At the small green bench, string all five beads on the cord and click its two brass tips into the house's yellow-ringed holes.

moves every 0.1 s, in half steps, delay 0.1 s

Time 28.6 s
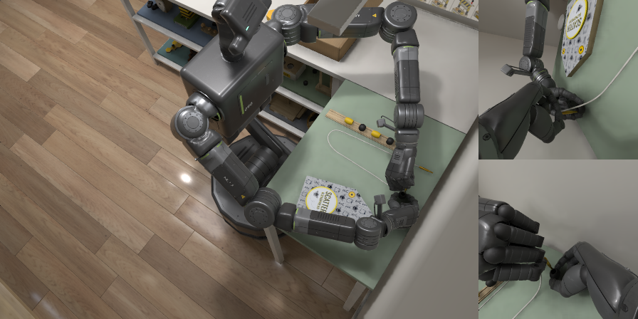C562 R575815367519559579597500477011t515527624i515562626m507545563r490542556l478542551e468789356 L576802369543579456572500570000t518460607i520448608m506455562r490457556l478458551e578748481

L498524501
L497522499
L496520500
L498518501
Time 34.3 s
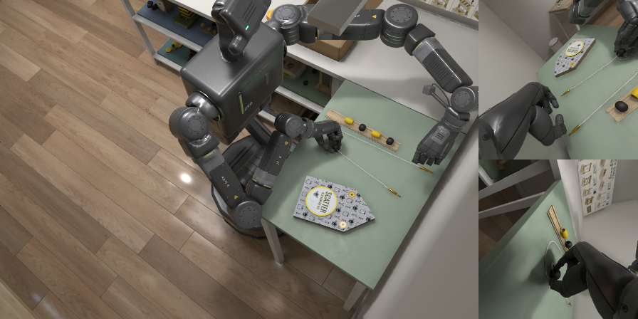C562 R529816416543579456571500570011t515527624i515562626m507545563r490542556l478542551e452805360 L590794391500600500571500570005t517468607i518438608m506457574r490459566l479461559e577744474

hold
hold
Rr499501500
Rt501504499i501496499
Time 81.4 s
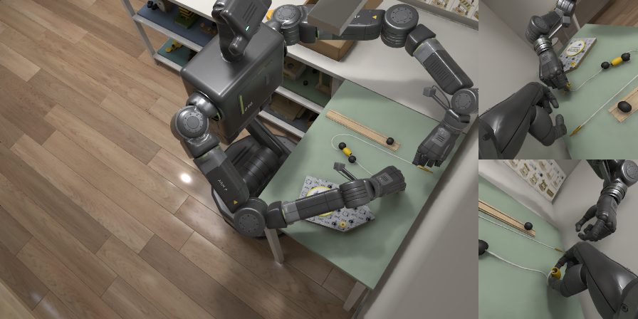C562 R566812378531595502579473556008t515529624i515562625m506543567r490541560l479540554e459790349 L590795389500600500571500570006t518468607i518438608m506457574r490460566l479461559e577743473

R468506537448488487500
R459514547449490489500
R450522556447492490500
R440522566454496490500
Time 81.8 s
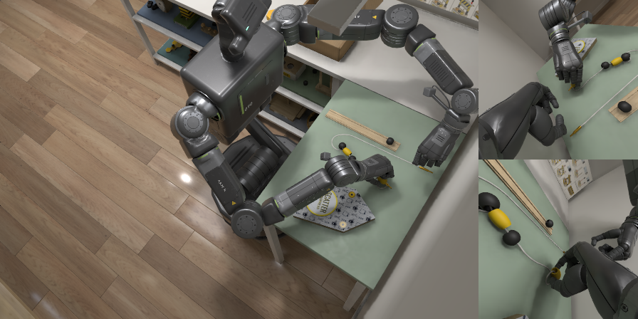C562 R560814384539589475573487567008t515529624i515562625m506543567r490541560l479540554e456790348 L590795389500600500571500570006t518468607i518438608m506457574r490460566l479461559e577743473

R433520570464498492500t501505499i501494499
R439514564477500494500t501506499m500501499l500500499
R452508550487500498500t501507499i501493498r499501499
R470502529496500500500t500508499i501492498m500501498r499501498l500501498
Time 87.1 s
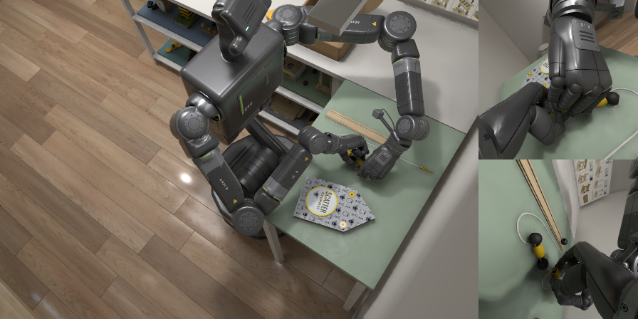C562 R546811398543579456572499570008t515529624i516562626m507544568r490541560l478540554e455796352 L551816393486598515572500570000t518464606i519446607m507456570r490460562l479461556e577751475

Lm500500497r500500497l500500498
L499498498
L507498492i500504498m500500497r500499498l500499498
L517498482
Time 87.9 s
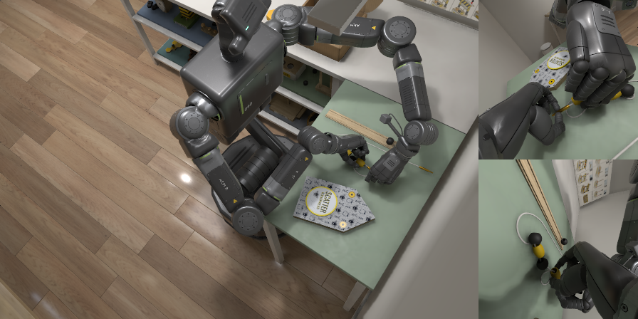C562 R546811398543579456572499570008t515529624i516562626m507544568r490541560l478540554e455796352 L557817386487598513572500570000t517464606i519446607m507456564r490459557l478459552e576751470

R499514498 L547502448485500485500t501496498r499499499l500499499
R499514498 L547506448485500485500
R501512497 L541514453486500487500
R501512497 L534520462490500490500r500498499e487512466
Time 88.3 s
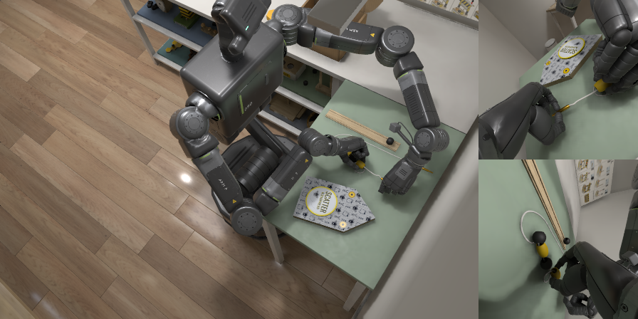C562 R547814398543579456572499570008t515529624i516562626m507544568r490541560l478540554e454797352 L567818376496600504572500570000t517464606i519446607m507455563r490458556l478458551e574753463

R500512500 L524522473494500492500
R500512500 L519518481
L509510491
hold
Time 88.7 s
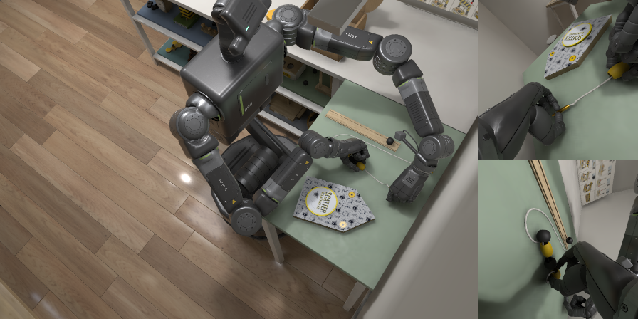C562 R547817397543579456572499570008t515529624i516562626m507544568r490541560l478540554e453798353 L572822371500600500572500570000t518464606i519446607m507455563r490457556l478458551e571756457

R497500499
L498498501
hold
hold
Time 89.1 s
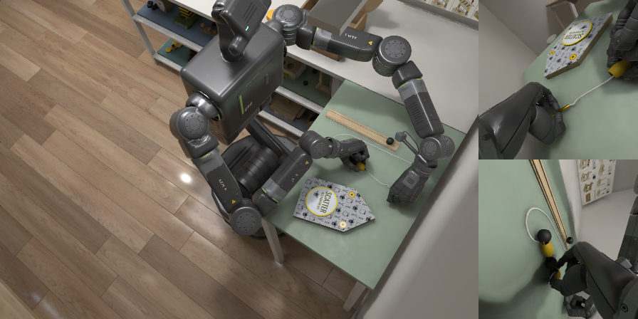C562 R547817397543579456572499570008t515529624i516562626m507544568r490541560l478540554e453798353 L573822371500600500572500570000t518464606i519446607m507455563r490457556l478458551e571756457

R498500501
hold
hold
hold
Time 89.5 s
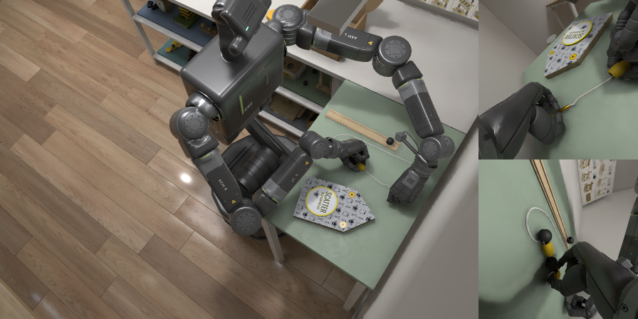C562 R547817397543579456572500570008t515529624i516562626m507544568r490541560l478540554e453798353 L572822371500600500572500570000t518464606i519446607m507455563r490457556l478458551e571756457

hold
hold
Rt500503499i500497499 Lt500497498i500503499
Rt500501500i500499500 Lt500499500i500501500
Rt500499500i500501500 Lt500501500i500499500
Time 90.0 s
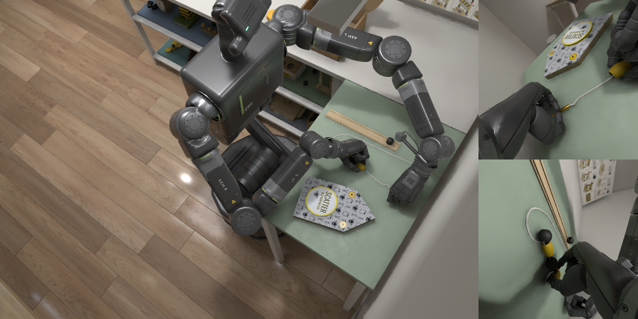C562 R547817397543579456572499570008t515529624i516562626m507544568r490541560l478540554e453798353 L572822371500600500572500570000t517464606i519446607m507455563r490457556l478458551e571756457

Rt500498500i500502500 Lt500502500i500498500
Rt500498500i500502500 Li500497500
Rt500497500i500503500 Lt500503500
Rt500494500i499508500m500500502r500500502l500500501 Lt500504500i499495500
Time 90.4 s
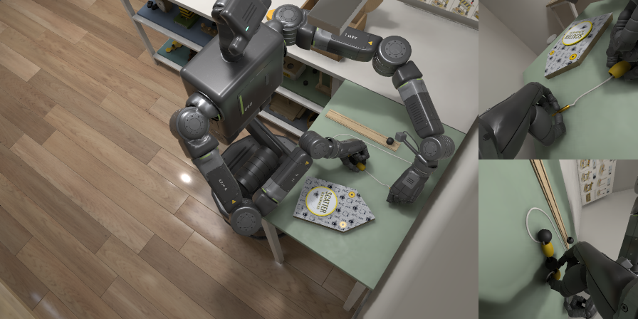C562 R547817397543579456572499570012t515527624i516564626m507544568r490541560l478540554e453798353 L573822371500600500572500570001t517466606i519444607m507455563r490457556l478458551e571756457

Ri499508500m500499503l500500502 Lt500502500
Rm500500505r500500503l500500503 Li499496500
Rm500499503l500500502 Lt500499500i500499500
Rm500500502r500500502l500500502 Li500501500
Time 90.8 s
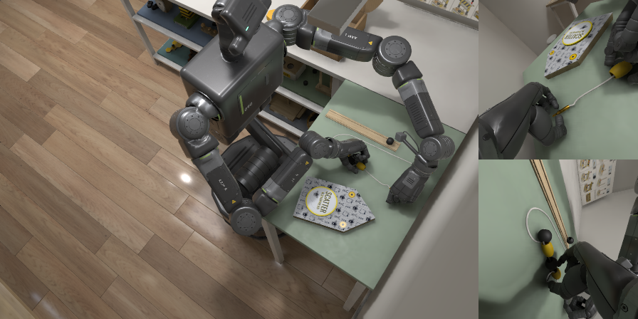C562 R547817397543579456572499570021t515522624i515572626m507543572r490541562l478540557e453798353 L572822371500600500572500570006t517469606i518439607m507455563r490457556l478458551e571756457

Rm500501502r500500502
R498490501
R498466501l501500501
R502438504499498498500r500499501 L498492501
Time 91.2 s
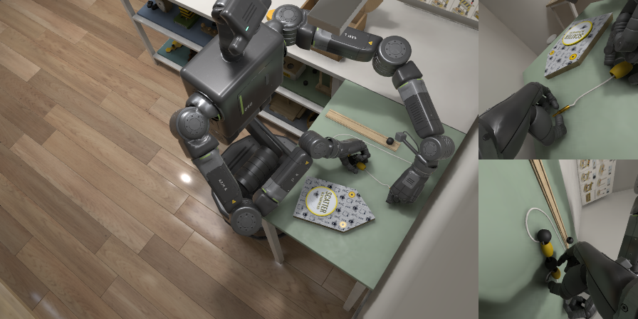C562 R547816397543579456572499570022t515521624i515572626m507544574r490541565l478540558e453798353 L572822371500600500572500570005t517468606i518441607m507455563r490457556l478458551e571756457

R513414511496496497500l501499501 L497476504
R532410526496492497500r500499501 L497456511i500498500m500501504r500501502l500501501
R565438554496488497500 L494440528m500501507r500502506l501502505
R591474574495486496500 L494440544m500502507r500502504l500502503
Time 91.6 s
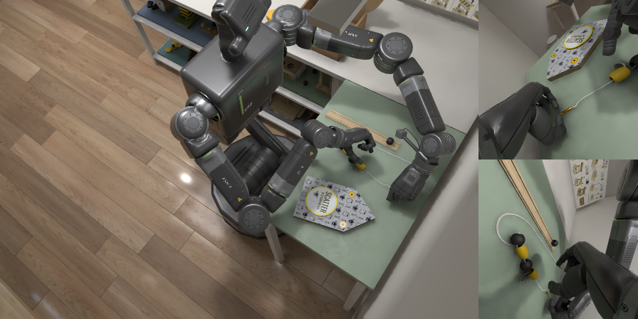C562 R551802400546578457569500572022t515521624i515572626m507544574r490540566l479539559e461792352 L572817372500600500572500570005t517468606i518440607m507456565r490457557l478458551e572754458

R602500586495484496500e587474565 L494458553498500501500m500500506r500503504l501502505e521470561
R593514577495486496500e572464550 L494478548i499499500m500500504r500502504l500501504
R565530554497490495500e549460524 L493492529m500499503
R536540529498494496500e524468503 L494496510
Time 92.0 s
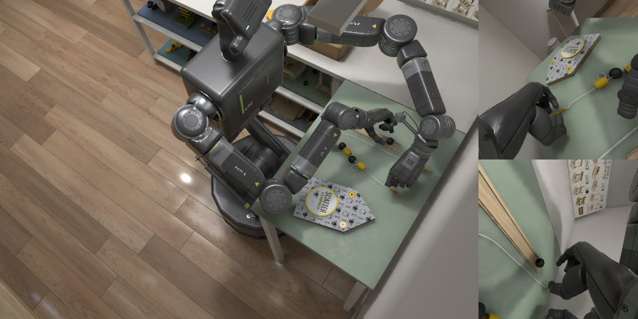C562 R570802416551575459562501578022t515521624i515573626m507544574r490540566l479539559e477786363 L572810381500600499572501570005t517468606i518438607m507457573r490461563l478461557e576749469

R514530509e509482495 Lr500500502l501500502
hold
Lr500499501
Lr500499501
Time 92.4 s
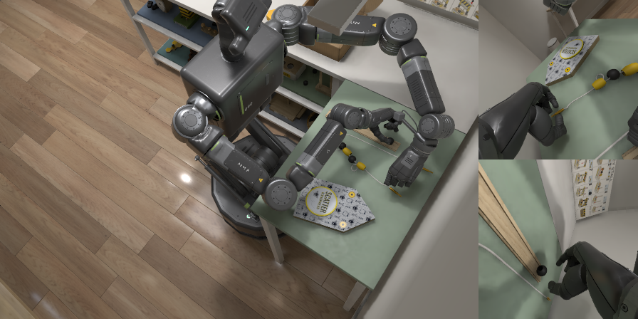C562 R573807418553575459561501579022t515521624i515573626m507544574r490540566l479539559e480781363 L571810381500600500572501570006t517468606i518438607m507456574r490460565l479461560e576749470

hold
hold
R497512499e499494494 L491508496500494500500i500501500
R496524497e497490490 L485518492500488500500
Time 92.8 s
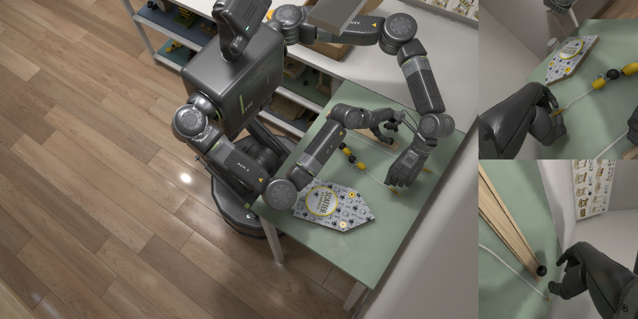C562 R573807418553575459561500579022t515521624i515573626m507544574r490540566l479539559e480782363 L571810381500600500571501570006t517468606i518438607m507456574r490460566l479461560e576749470

R496534497502500499500e495498491 L476530490502482499500
R497534499 L476536488501480497500
R497530499 L476540490499482498500
R497522499 L484536491499488498500
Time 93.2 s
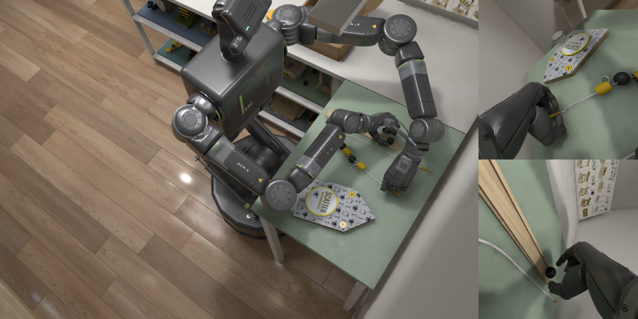C562 R573814418553575460561500579022t515521624i515573626m507544574r490540566l479539559e480781362 L568817379500600500563500578006t517468606i518438608m507456574r490460566l479461560e576750470

L489532497500492500500
L492524498
R497498499
L497504499
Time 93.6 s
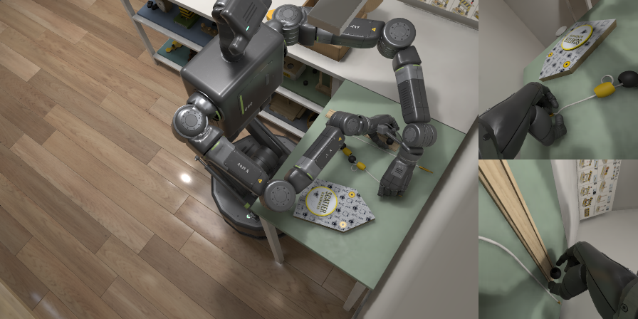C562 R573816417553575460561500580022t515521624i515573626m507544574r490540566l479539559e479783362 L566822378500600500559500581005t517468606i518439607m507456574r490460566l479461560e576753470

Li500499501
L498502501
Li500499502
Rt500505500i500493500 Lt500495500i500503501
Li500504501
Rt500505500i500493500 Li500504501
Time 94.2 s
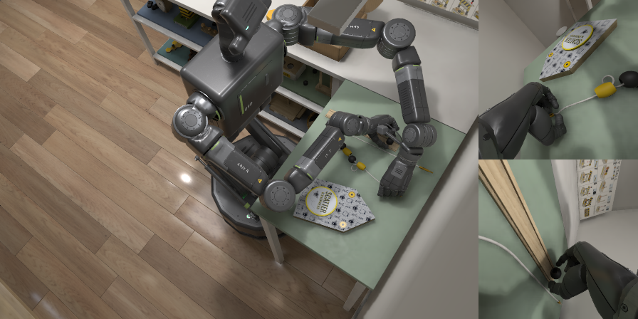C562 R573816417553575460561500579016t515525624i515568626m507544574r490540566l479539559e479783362 L566822378500600499559500581001t517465606i518441607m507456574r490460566l479461560e576753470

Rt500504500i500493500 Li500504501
Rt500504500i501493500 Li500504501
Rt501500500i500497499 Lt500499500i500504500
R498498501t501505499i501494498m499500499 Lt500498500i500505500
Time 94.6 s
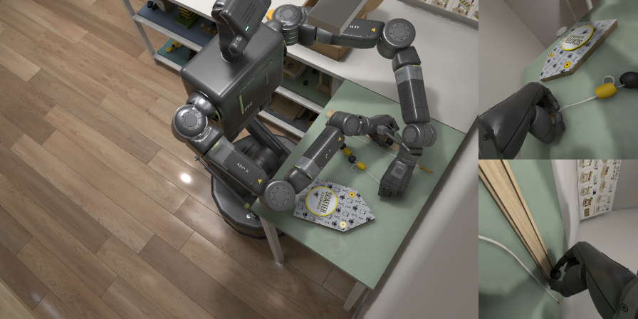C562 R573816417553575460561500579012t515527625i515563626m507544574r490540566l479539559e479783362 L566822378500600499559501581000t517463606i519445608m507456574r490460566l479461560e576753470

Rt501510498i501491497m500500497r500500497l500500497 Lt500497500
Lt500496500i500504500
Rt500511497i501491497m500500497r500500497l501500497 Li500504500
Rm500500497r500500497l501501498 Lt500496500
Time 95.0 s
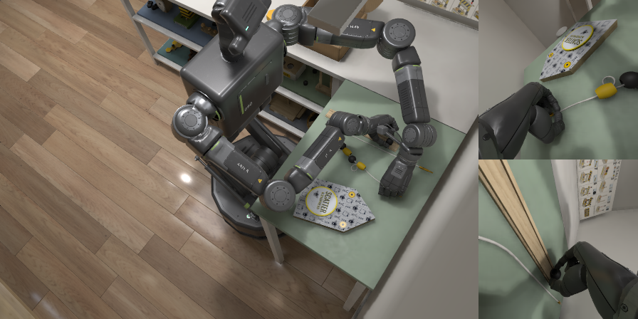C562 R573816418553575460561500579011t515527625i515562626m507544571r490540563l479539557e479783362 L566822378500600499559501581000t517461607i519448608m507456574r490460566l479461560e576753470

Rt501509498m500500497r500500497l501501498 Lt500499499i500501499
Lt501496498i501504498m500500499r500500498l500500498
Rm500500497r500500497l500500498 Lt501494497i501505497m500500497r500500497
R491492505503502501500 L501498502l501500497
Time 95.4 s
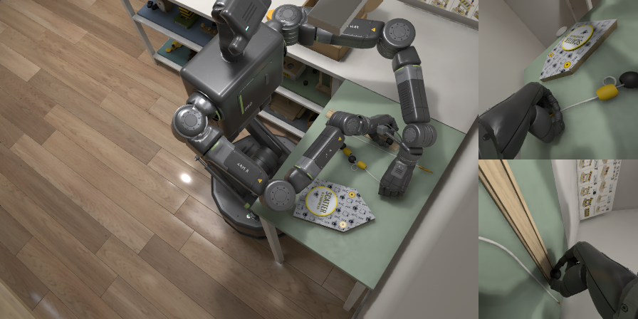C562 R573816418553575460561500580011t515527624i515562625m507544568r491540560l479540554e479783362 L566822378500600499559500581000t518460607i519448608m507456572r490460564l479461558e576753470

R478482514508504502500m500500497r500501497l500500498 L503490501m500500497r500500497
R460470519519510506500 L505476497498500496500m500500497r500500497l501499497
R444462518528516510500i501491498m500500497l500501498 L510460493494502494500m500500497r500500497
R431458507537522514500r499501499 L514452488491504487500m500500497r500500497l500500498
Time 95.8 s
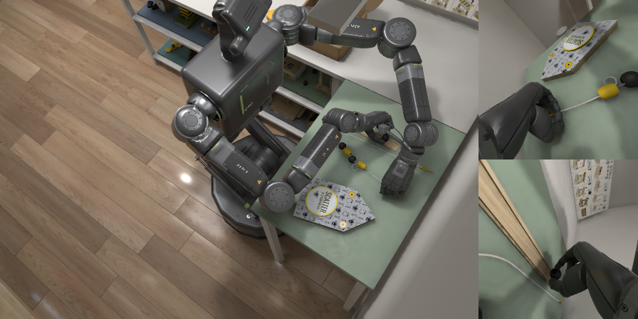C562 R569813420549579464564495577011t515527624i515562625m507544565r491541557l479540552e478784362 L567820378501600499559500581000t518460607i519448608m507456569r490460561l479460556e576752470

R423460496542524516500 L519452485485506481500m500500497r500500497l500500498e503472510
R421464479545526517500 L523452483480508475500m500500497l500500498e504472516
R421468467548528518500m500501499r500502499l500501500 L527454483476508472500m500500497r500499498l500499498e504476520
R425474456548528518500 L523456483472510469500l500499498e505482522
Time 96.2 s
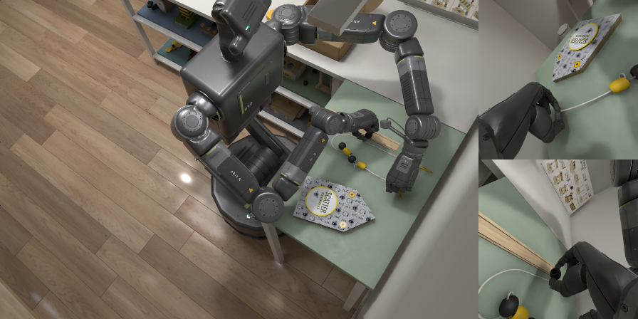C562 R554806419536592482576482562011t515527624i515562626m507544563r490542557l478541551e471788358 L572811374514598488563501578000t518460607i519448608m507456565r491460558l479460553e577747472

R430480449546526519500 L519458485472510469500m500499498r499499499e505482522
R436484439546526519500 L515460490472510469500r499499499l500499499
R447488431546526519500 L510462493476510472500
R463494422548528518500 L506466494480508475500r500499499
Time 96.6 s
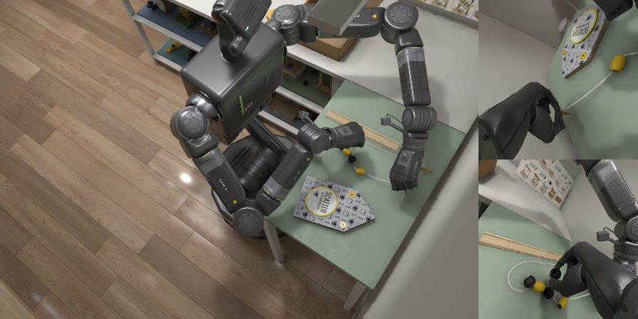C562 R539802408522597510590476537011t515527624i515562626m507545562r490543556l478542551e452795349 L577802371533588468568501573000t518460607i519448608m507455563r490459557l478459551e578743478

R479500414548528518500 L504472495483506480500r500499499
R499508401547528516500 L504478495484504483500r500498499
R521516389545526517500 L501484497489504488500
R543524384545526517500 L499488498493504490500
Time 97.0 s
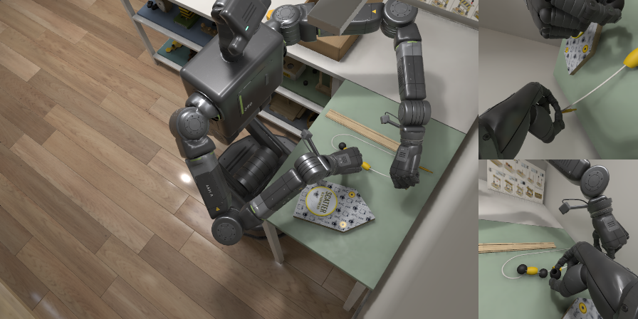C562 R537803394516593533596478516011t515527624i515562626m507545562r490543556l478542551e442796346 L578798369542581458571500571000t518460607i519448608m507455563r490457556l478458551e578742481

R565530384545526517500
R585534400544526515500
R604534418542526516500
R611534441539524513500
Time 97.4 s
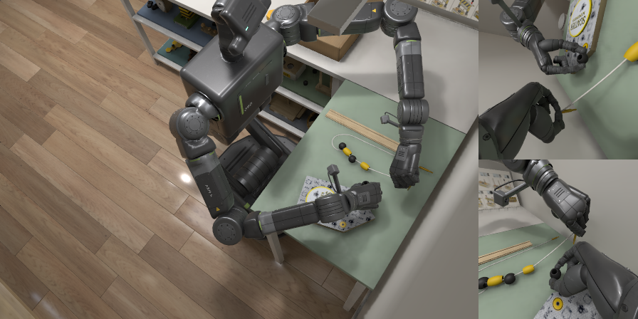C562 R553810372514579560599489491011t515527624i515562626m507545562r490543556l478542551e447795347 L578797369543578456572500570000t518460607i519448608m507455563r490457556l478458551e578742481

R612530463532520513500
R596524481523516508500
R575518492516510505500
R546510498508508502500
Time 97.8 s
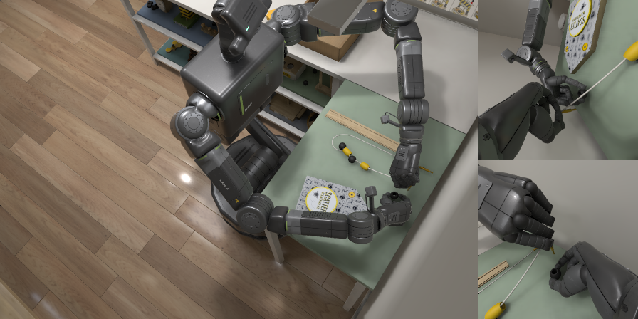C562 R571814367516568572598498480011t515527624i515562626m507545562r490543556l478542551e462792353 L578797369543579456572500570000t518460607i519448608m507455563r490457556l478458551e578742482

R523504501504504503500
hold
hold
hold
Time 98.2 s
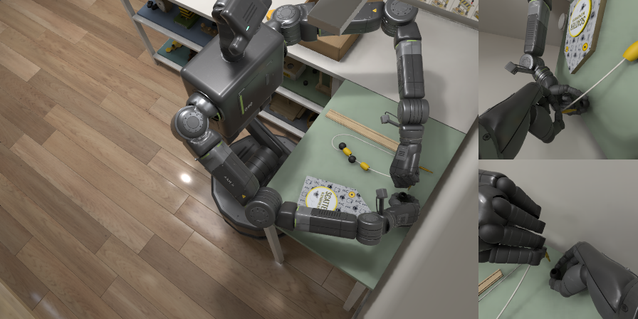C562 R576815367516566573598500478011t515527624i515562626m507545562r490543556l478542551e469789356 L578797369543579456572500570000t518460607i519448608m507455563r490457556l478458551e578742482

R496498502499500498500 L493500499
L487504498
L484510495
R497496499t500510497 L483514493
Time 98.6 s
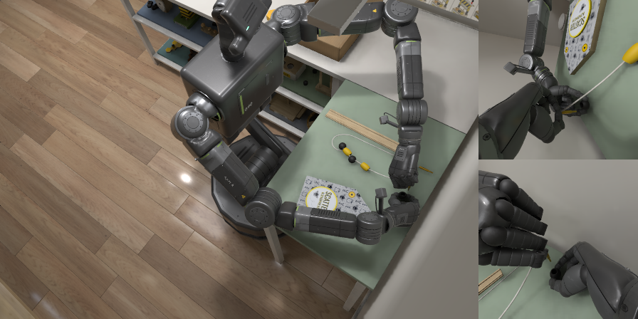C562 R576815367517566573598500478011t515527624i515562626m507545562r490543556l478542551e468789356 L577798369543579456572500570000t518460607i519448608m507455563r490457556l478458551e578742481

L486516496
L490516498
L496518500e499502494
L496520500
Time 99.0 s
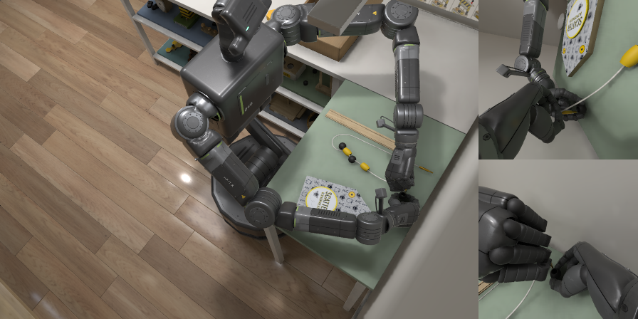C562 R576815367517566573598500478011t515528624i515563626m507545562r490543556l478542551e468789356 L575801368543579456572500570000t518460607i519448608m507455563r490457556l478458551e578743480

L497520499
L498524501
L498524501
L498522501
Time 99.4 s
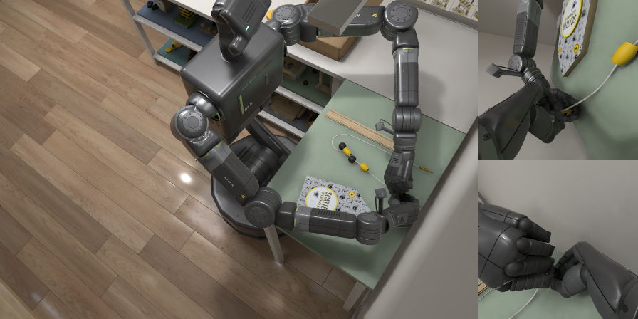C562 R576815367517566573598500478011t515528624i515563626m507545562r490543556l478542551e468789356 L575806368543579456572500570000t518460607i519448608m507455563r490457556l478458551e578744479

L497518499
L498516501
hold
hold
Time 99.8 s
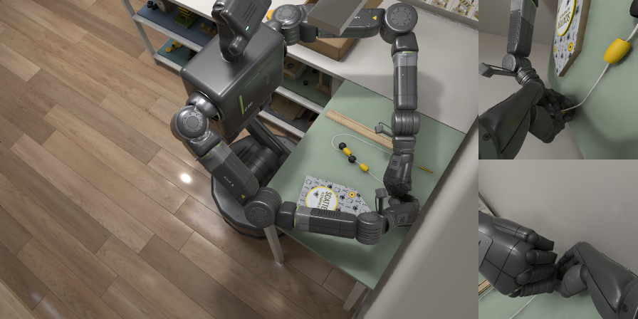C562 R576815367517566573598500478011t515528624i515563626m507545562r490543556l478542551e468789356 L575810368543579456572500570000t518460607i519448608m507455563r490457556l478458551e578746478

hold
hold
hold
Lt501497498i501503498m500500501r500501501l500500501
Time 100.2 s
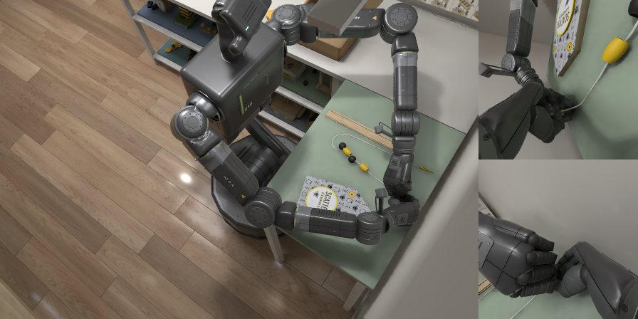C562 R576815367517566573598500478011t515528624i515563626m507545562r490543556l478542551e468789356 L575810368543579456572500570000t518460607i519448608m507455563r490457556l478458551e578747478

Lt500502499i500497499m500502504r500501502l500500503
Rt501509498 Lt500506500i499492500m499500506r500504506l501502506
Lt500507500i499491500m499502508r500502505l500502504
Lm499500507r500501504l500501502
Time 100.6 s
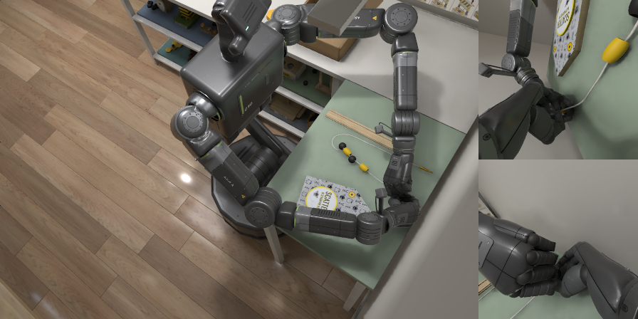C562 R576815367517566573598500478011t515528624i515563626m507545562r490543556l478542551e468789356 L575810368543579456572500570001t518465607i518441608m506456569r490460561l478460556e578746478

Lm500500502r500500502l500500502
L496498500m500500502r500500502
Lm500500502r500500502
L502486508504500503500i499499501m500500502r500500502l501500501
L510466519508498507500r500500502
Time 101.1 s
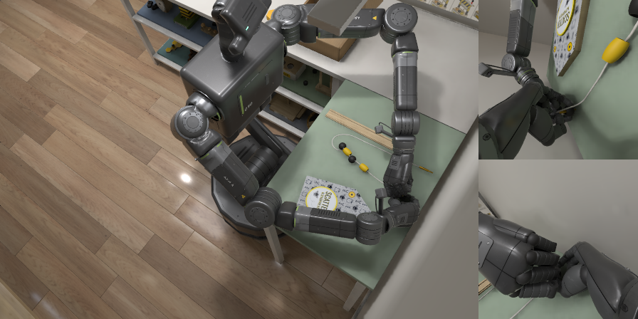C562 R576815367517566573598500478011t515528624i515563626m507545562r490543556l478542551e468789356 L575810368543579456572500570004t518467607i518439607m506457573r490460564l478460558e578746478

R496496502495496496500 L525450534517498516500r500500502l500500501
R496494505490490490500 L532448544525500525500l500501501
R493492508482484483500 L538454550533500532500
R490488512474478477500 L539460552538500537500i500500499
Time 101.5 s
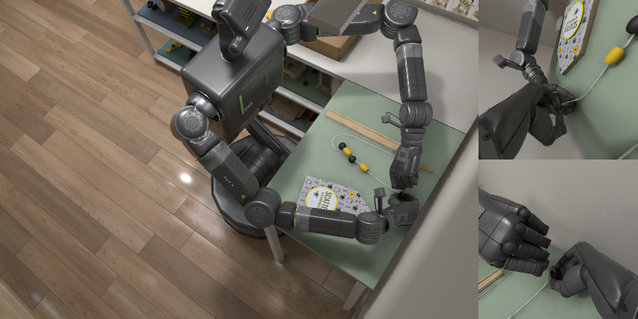C562 R575815367517568572598496481011t515528624i515563626m507545562r490543556l478542551e468789356 L579803374536586464571499570005t518468607i518438608m506457574r490460566l478461559e578744482

R487486514466472475500 L538464550538500537500e498484479
R485484515461470473500 L535468549538500537500e496484463
R484486517459470474500 L531476542533500532500
R482484521459470474500i502489497e486498487 L525482534528500528500
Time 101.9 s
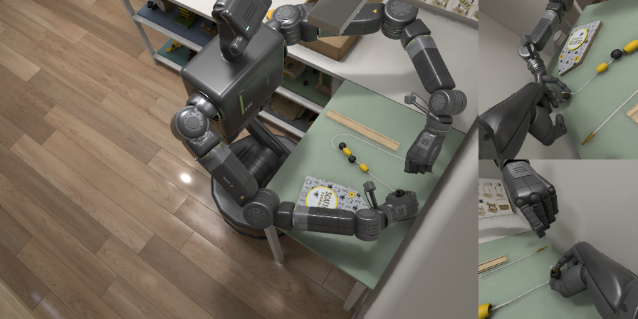C562 R573813369517580557597477503011t515528624i515563626m507545562r490543556l478542551e466790355 L587796386511599489571500570005t518468607i518438608m506457574r490460566l478461560e578741478

R481486524458472477500 L514490522518500517500
R480486522455474479500
R481488524453474480500
R479492525451476481500
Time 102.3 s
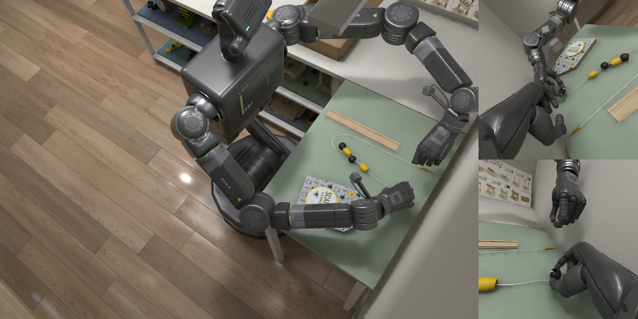C562 R571812372521590538591467526011t515528624i516562626m507545562r490543556l478542551e463790353 L590795390500600500571500570005t518468607i518438608m506457574r490460566l478461560e577742474

R478496527449478482500
R477498526449480484500
R477500526448482487500 L498498501
R477502526448484487500
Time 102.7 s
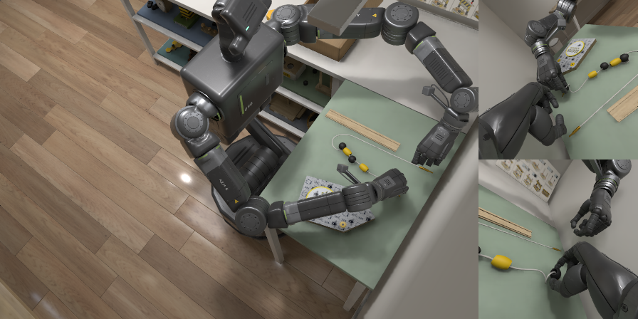C562 R568811376529595511581470550011t515528624i516562626m507545562r490543556l478542551e460790350 L590795390500600500571500570005t518468607i518438608m506457574r490460566l478461560e577742474

R477508528448486487500
R476512531446488488500
R473516530449492489500
R473520530452496491500
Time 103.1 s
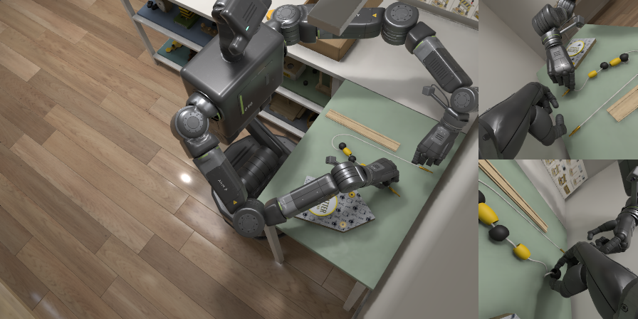C562 R564813380537591480574484566011t515528624i516562626m507545562r490543556l478542551e458790349 L590795390500600500571500570005t518468607i518438608m506457574r490460566l478461560e577742474

R472520528462498493500
R471516531472498494500
R478508523485498497500
R486502512
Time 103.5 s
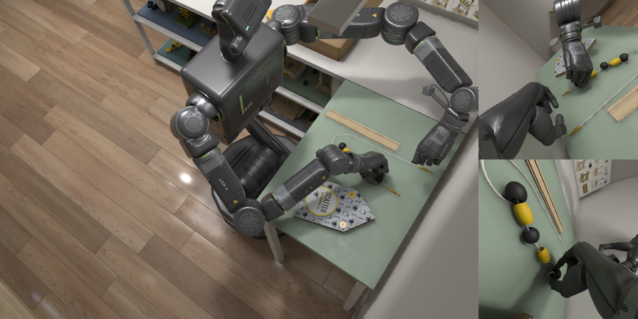C562 R559817386543579457572499570011t515528624i516562626m507545562r490543556l478542551e456794351 L590795390500600500571500570005t518468607i518438608m506457574r490460566l478461560e577742474

R495500503
hold
hold
hold
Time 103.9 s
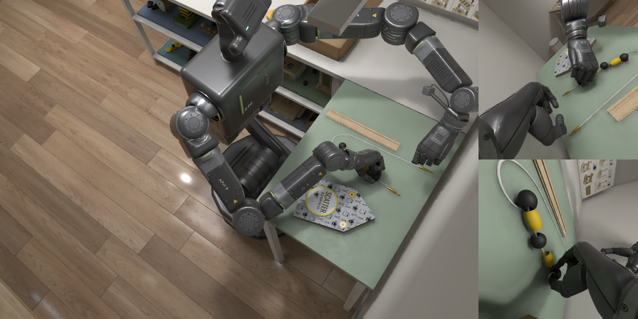C562 R558817386543579456571500570011t515528624i516562626m507545562r490543556l478542551e456794351 L590795390500600500571500570005t518468607i518438608m506457574r490460566l478461560e577742474

hold
hold
R499500498
hold
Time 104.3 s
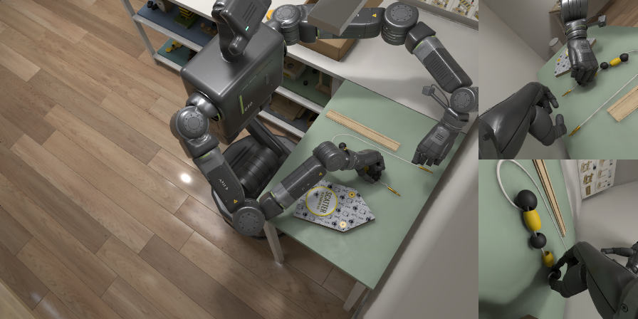C562 R558817386543579456571500570011t515527624i516562626m507545562r490543556l478542551e456794351 L590795390500600500571500570005t518468607i518438608m506457574r490460566l478461560e577742474

hold
hold
hold
hold
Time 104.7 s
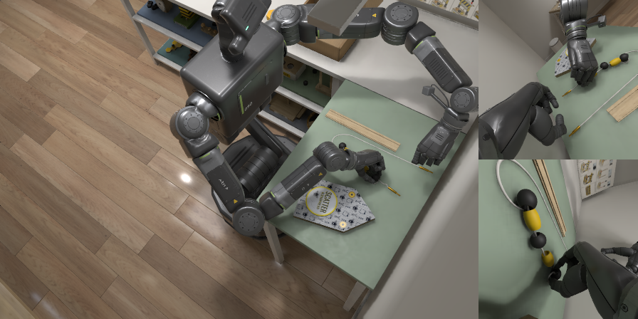C562 R558817386543579456571500570011t515527624i516562626m507545562r490543556l478542551e456794351 L590795390500600500571500570005t518468607i518438608m506457574r490460566l478461560e577742474

hold
hold
hold
hold
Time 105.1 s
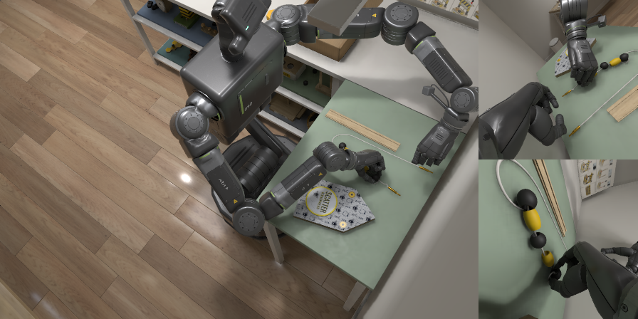C562 R558817386543579456571500570011t515527624i516562626m507545562r490543556l478542551e456794351 L590795390500600500571500570005t518468607i518438608m506457574r490460566l478461560e577742474

hold
hold
hold
hold
